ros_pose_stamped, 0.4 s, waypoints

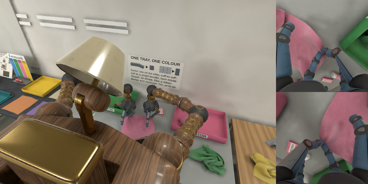R 735 -25 898, 0 -1 -100, -4 100 -1, 1, tips 0 -10 180, 115 0 177, 0 11 180, -115 0 177. L 681 158 900, 0 0 -100, 12 99 0, 2, tips 0 10 180, 116 0 177, 0 -11 180, -116 0 177. Base. Camera -243 -282 1908, 75 29 -60, 35 -94 -1
right_pose: {position: {x: 0.7348, y: -0.0255, z: 0.8982}, orientation: {x: -0.022, y: 1.000, z: -0.003, w: 0.002}}
right_gripper: {position: 0.0011}
right_thumb: {thumb_x: 0.0000, thumb_y: -0.0102, thumb_z: 0.1799}
right_index: {index_x: 0.1151, index_y: -0.0001, index_z: 0.1767}
right_middle: {middle_x: 0.0005, middle_y: 0.0105, middle_z: 0.1796}
right_ring: {ring_x: -0.1155, ring_y: -0.0002, ring_z: 0.1768}
left_pose: {position: {x: 0.6806, y: 0.1578, z: 0.8997}, orientation: {x: -0.058, y: -0.998, z: -0.001, w: 0.002}}
left_gripper: {position: 0.0017}
left_thumb: {thumb_x: 0.0000, thumb_y: 0.0103, thumb_z: 0.1804}
left_index: {index_x: 0.1157, index_y: 0.0002, index_z: 0.1766}
left_middle: {middle_x: -0.0005, middle_y: -0.0111, middle_z: 0.1799}
left_ring: {ring_x: -0.1157, ring_y: 0.0001, ring_z: 0.1772}
base: {forward: 0.0000, left: 0.0000, turn_left: 0.000}

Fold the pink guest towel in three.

right_pose: {position: {x: 0.7217, y: -0.0330, z: 0.9183}, orientation: {x: -0.012, y: 1.000, z: -0.001, w: 0.008}}
right_gripper: {position: 0.0000}
right_thumb: {thumb_x: 0.0000, thumb_y: 0.0078, thumb_z: 0.1691}
right_index: {index_x: 0.1152, index_y: -0.0001, index_z: 0.1766}
right_middle: {middle_x: -0.0003, middle_y: -0.0141, middle_z: 0.1639}
right_ring: {ring_x: -0.1160, ring_y: -0.0002, ring_z: 0.1771}
left_pose: {position: {x: 0.6724, y: 0.1512, z: 0.9202}, orientation: {x: -0.065, y: -0.998, z: -0.002, w: -0.006}}
left_gripper: {position: 0.0000}
left_thumb: {thumb_x: 0.0000, thumb_y: -0.0084, thumb_z: 0.1693}
left_index: {index_x: 0.1153, index_y: 0.0002, index_z: 0.1768}
left_middle: {middle_x: -0.0005, middle_y: 0.0132, middle_z: 0.1639}
left_ring: {ring_x: -0.1153, ring_y: 0.0001, ring_z: 0.1774}
base: {forward: 0.0000, left: -0.0001, turn_left: 0.000}
